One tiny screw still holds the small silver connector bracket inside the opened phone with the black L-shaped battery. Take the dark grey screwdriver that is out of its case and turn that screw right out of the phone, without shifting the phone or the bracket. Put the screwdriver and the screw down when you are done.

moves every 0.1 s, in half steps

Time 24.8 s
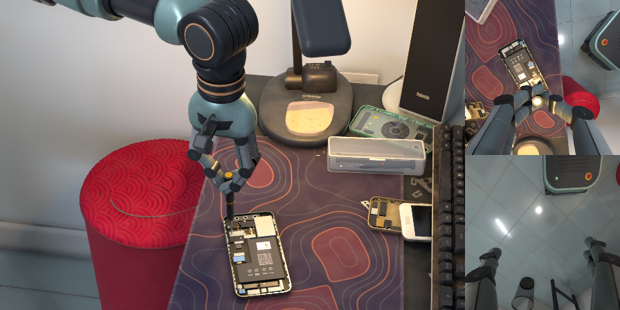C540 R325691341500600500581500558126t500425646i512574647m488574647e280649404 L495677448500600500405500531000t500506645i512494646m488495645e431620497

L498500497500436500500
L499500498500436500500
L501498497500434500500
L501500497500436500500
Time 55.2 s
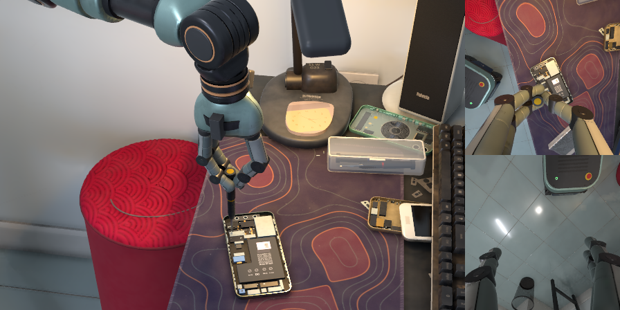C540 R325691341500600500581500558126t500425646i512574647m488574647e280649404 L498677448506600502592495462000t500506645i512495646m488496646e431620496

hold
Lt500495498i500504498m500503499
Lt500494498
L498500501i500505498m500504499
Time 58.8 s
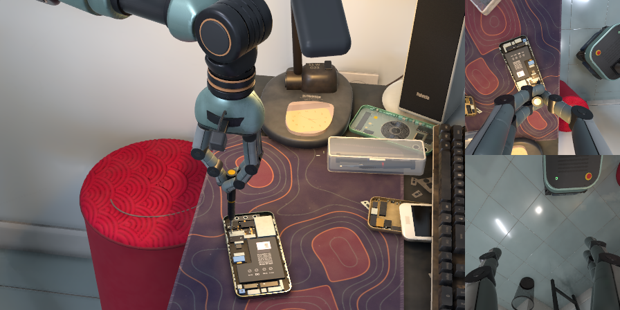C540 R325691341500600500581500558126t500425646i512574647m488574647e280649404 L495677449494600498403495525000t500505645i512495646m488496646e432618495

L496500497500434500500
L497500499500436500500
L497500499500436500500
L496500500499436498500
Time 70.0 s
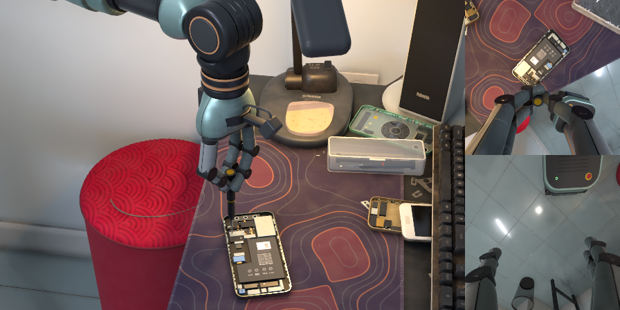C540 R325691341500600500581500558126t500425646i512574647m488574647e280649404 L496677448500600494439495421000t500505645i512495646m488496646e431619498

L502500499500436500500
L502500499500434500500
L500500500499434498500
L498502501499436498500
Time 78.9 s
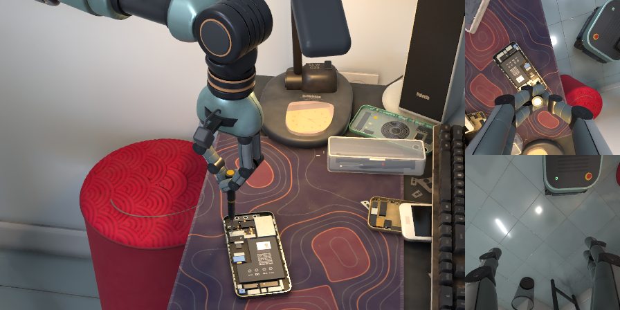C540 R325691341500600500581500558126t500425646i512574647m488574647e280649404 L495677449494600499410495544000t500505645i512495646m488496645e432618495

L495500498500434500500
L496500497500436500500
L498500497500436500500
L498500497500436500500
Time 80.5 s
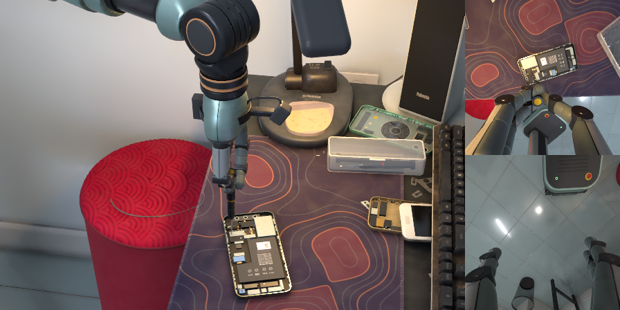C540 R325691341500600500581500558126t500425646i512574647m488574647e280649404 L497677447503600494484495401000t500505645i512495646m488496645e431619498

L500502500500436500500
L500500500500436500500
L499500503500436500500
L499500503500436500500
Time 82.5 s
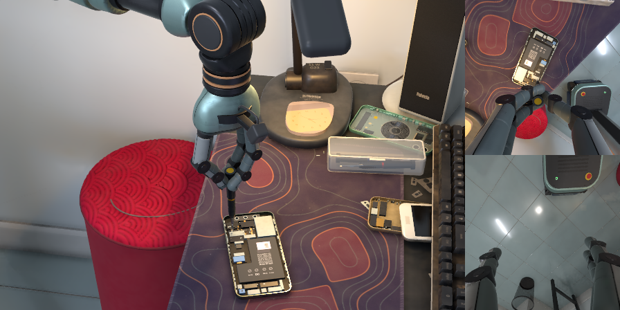C540 R325691341500600500581500558126t500425646i512574647m488574647e280649404 L495676448497600495409495460000t500505645i512495647m488496646e432618497

L497498506500612500500
L498496505500612500500
L498498505500614500500
L501496506500614500500
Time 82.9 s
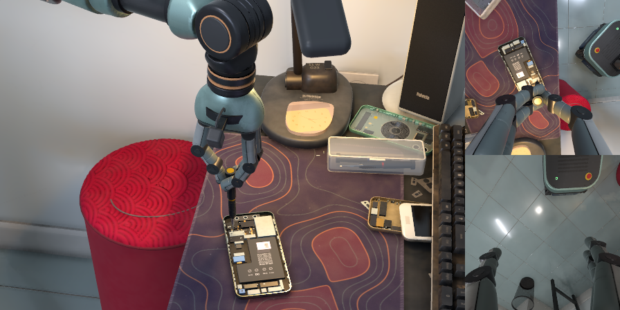C540 R325691341500600500581500558126t500425646i512574647m488574647e280649404 L495676449494600499408495539000t500505645i512495647m488496646e433618495

L501496506500616500500
L501496506499616498500
L501498502500618500500
L503498501502620499500
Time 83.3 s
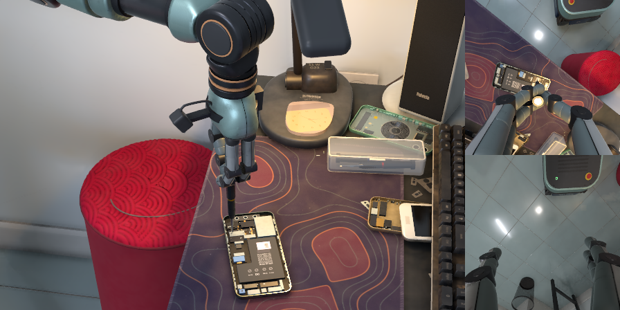C540 R325691341500600500581500558126t500425646i512574647m488574647e280649404 L496676451495600504468495595000t500505645i512495647m488496646e433618493

L504496500500616500500
L504496500500618500500
L503496498500622500500
L501498497500622500500
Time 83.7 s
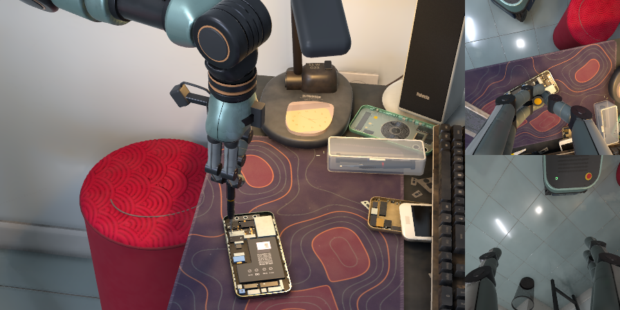C540 R325691341500600500581500558126t500425646i512574647m488574647e280649404 L498676450499600506551495586000t500505645i512495647m488496646e432619492

L501498497500624500500
L502496495500622500500
L501496493500624500500
L497498495500624500500
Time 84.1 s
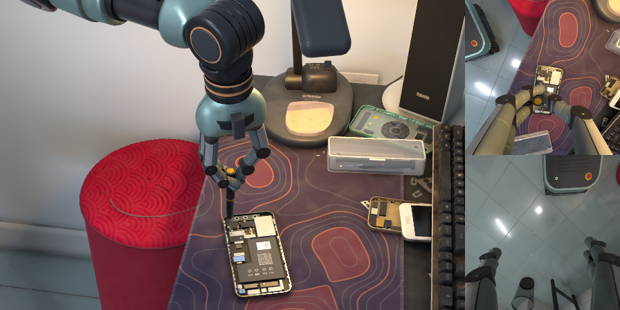C540 R325691341500600500581500558126t500425646i512574647m488574647e280649404 L498676449504600505599495515000t500505645i512495647m488496646e432620493

L495498496499620498500
L495496498499582498500
L496496500500536500500
Lt500494498i500504498
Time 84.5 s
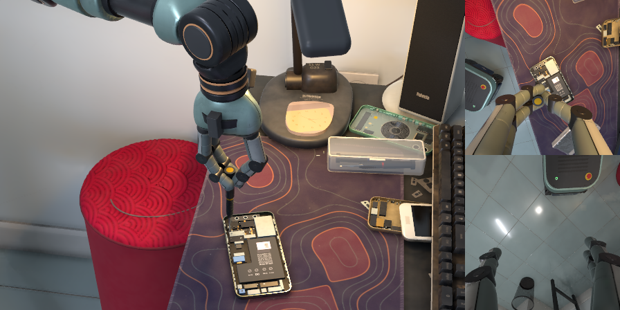C540 R325691341500600500581500558126t500425646i512574647m488574647e280649404 L498676448507600501590494457000t500505645i512495647m488496646e431620496

L497498499500500500500t500495498m500502499
hold
Li500504498
Lm500503499
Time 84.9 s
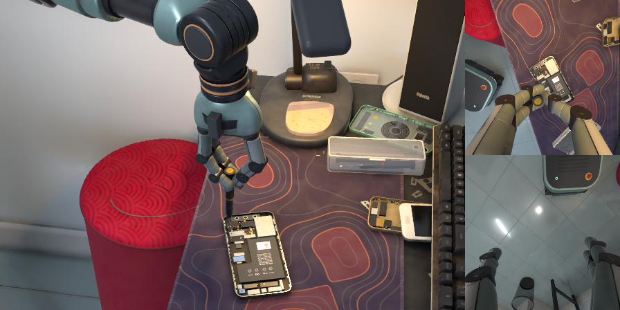C540 R325691341500600500581500558126t500425646i512574647m488574647e280649404 L498676448506600501590495456000t500505645i512495647m488496646e431620496

L498496501499500498500
L498496501498500497500
L498496501
L497496499501500497500
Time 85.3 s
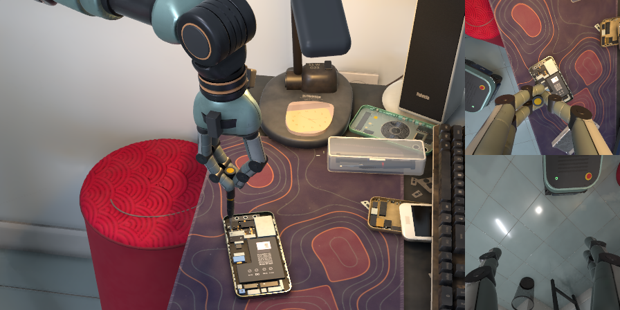C540 R325691341500600500581500558126t500425646i512574647m488574647e280649404 L498676448508600500590493456000t500505645i512495646m488496646e431620497

hold
hold
hold
hold
L498500501
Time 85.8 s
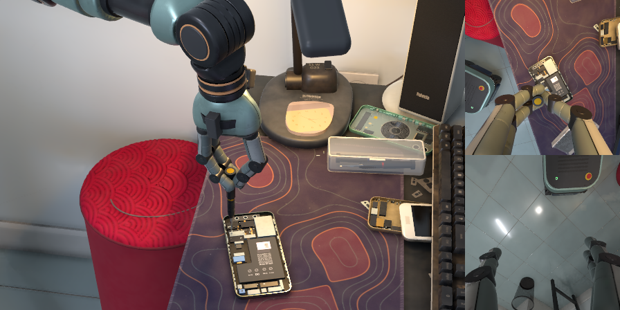C540 R325691341500600500581500558126t500425646i512574647m488574647e280649404 L498676448509600501590493456000t500505645i512495646m488496646e431620497

hold
L498502501
L498502501
L498504501
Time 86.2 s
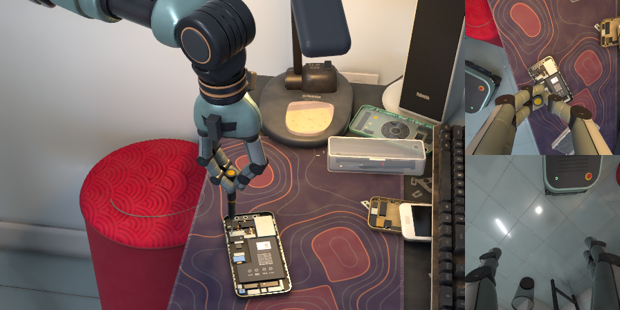C540 R325691341500600500581500558126t500425646i512574647m488574647e280649404 L499677448508600501590493456000t500505645i512495646m488496646e431620497

hold
hold
L496494500
L496488500
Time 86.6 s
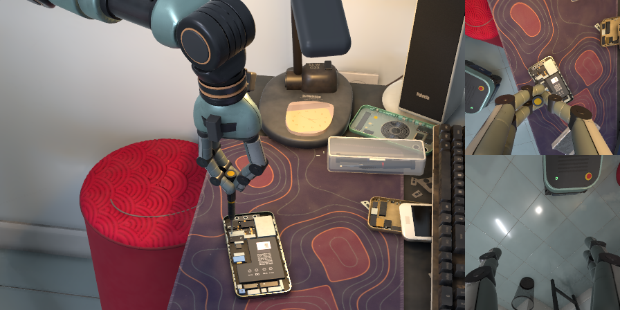C540 R325691341500600500581500558126t500425646i512574647m488574647e280649404 L498677448508600501590493456000t500505645i512495646m488496646e431620496

hold
L497492499
hold
hold
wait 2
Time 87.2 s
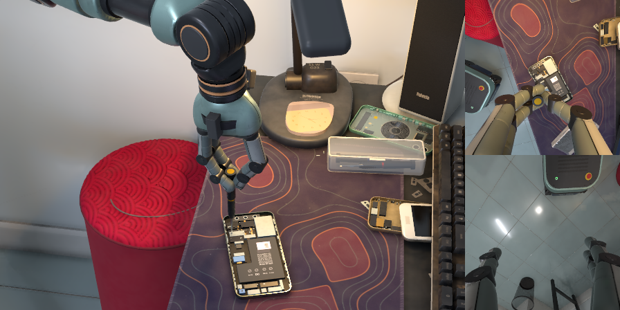C540 R325691341500600500581500558126t500425646i512574647m488574647e280649404 L498676448509600501590493456000t500505645i512495646m488496646e431620497

L497498499
hold
L497500499
L496502500
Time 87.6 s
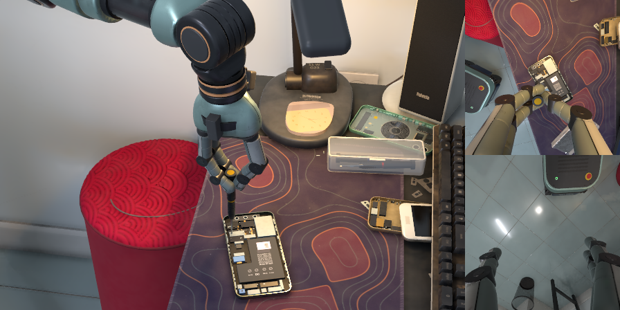C540 R325691341500600500581500558126t500425646i512574647m488574647e280649404 L498677447508600501590493456000t500505645i512495646m488496646e431620496

L496504500
hold
L498502501
L498502501t500494497m500504498
Li500505498
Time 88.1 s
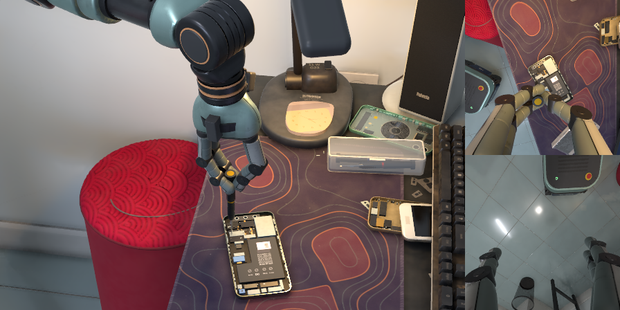C540 R325691341500600500581500558126t500425646i512574647m488574647e280649404 L498677447509600501590493456000t500505645i512495646m488496646e430620496

Lt500493497
L497502502500492500500
L497502504500480500500
L500500504500464500500
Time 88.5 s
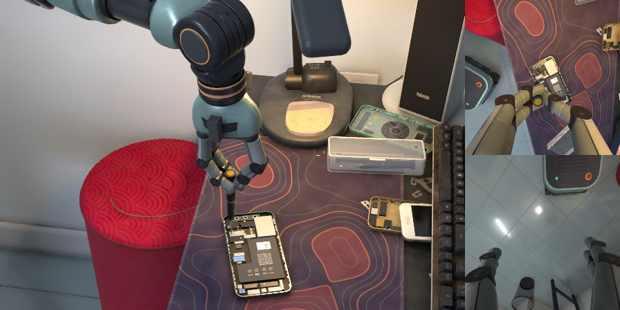C540 R325691341500600500581500558126t500425646i512574647m488574647e280649404 L498677448509600502593492465000t500505645i512495646m488496646e430620496

L500500504500450500500
L498502505498440501500
L497500504500436500500
L498500505500436500500
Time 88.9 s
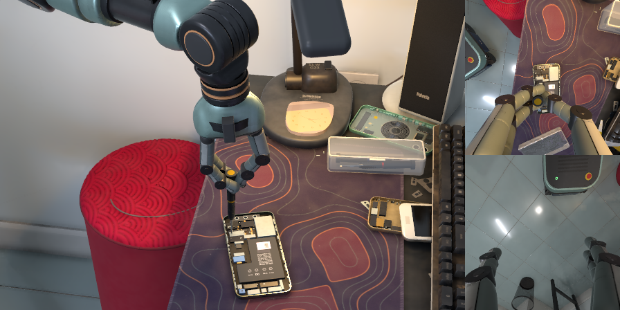C540 R325691341500600500581500558126t500425646i512574647m488574647e280649404 L499677448507600505599493507000t500505645i512495646m488496646e431620494

L498502505500436500500
L497500506500436500500
L496500505500436500500
L497502506500436500500
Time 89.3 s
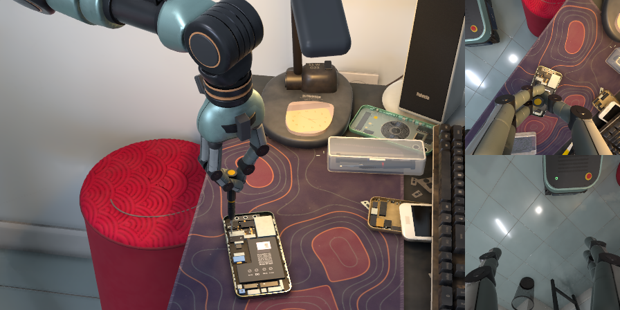C540 R325691341500600500581500558126t500425646i512574647m488574647e280649404 L499677449504600507587493550000t500505645i512495646m488496646e431620492

L497500506500436500500
L494500506500436500500
L495500503500436500500
L495500503500436500500
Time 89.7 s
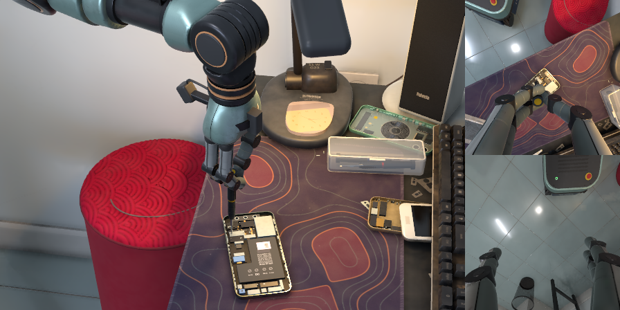C540 R325691341500600500581500558126t500425646i512574647m488574647e280649404 L498677450501600508561493579000t500505645i512495646m488496646e432620491

L493500504500436500500
L493500504500436500500
L493502504500436500500
L494500501500436500500
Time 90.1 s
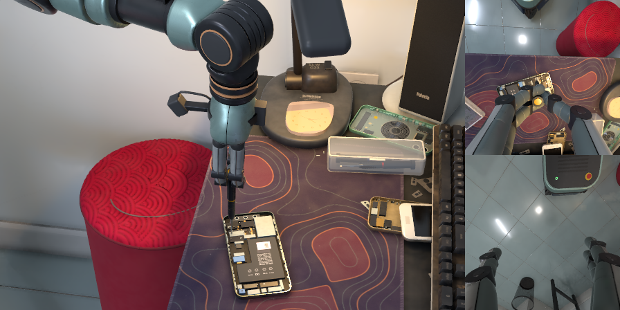C540 R325691341500600500581500558126t500425646i512574647m488574647e280649404 L497677451497600508514493599000t500505645i512495646m488496646e432619490

L494500501500438500500
L494500501500436500500
L494500501500436500500
L494500501500436500500
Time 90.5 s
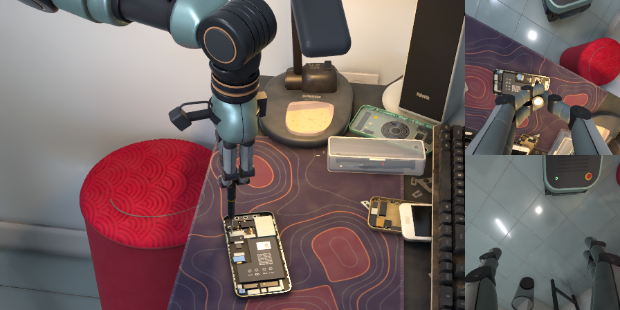C540 R325691341500600500581500558126t500425646i512574647m488574647e280649404 L496677451494600506469493595000t500505645i512495646m488496646e433619490

L493500499500436500500
L493500499500436500500
L493500499500436500500
L496500500500436500500
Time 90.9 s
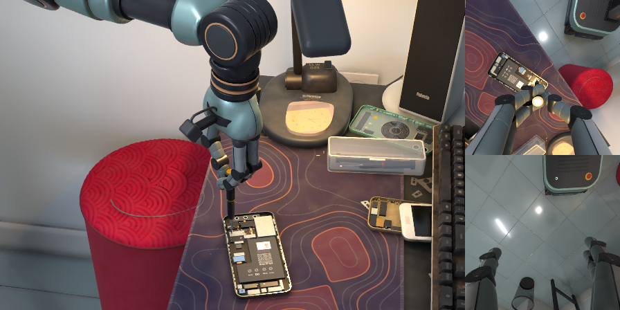C540 R325691341500600500581500558126t500425646i512574647m488574647e280649404 L496677450492600503435492576000t500505645i512495646m488496646e433618491

L496500500500436500500
L495500498500436500500
L494500497500438500500
L494500497500436500500
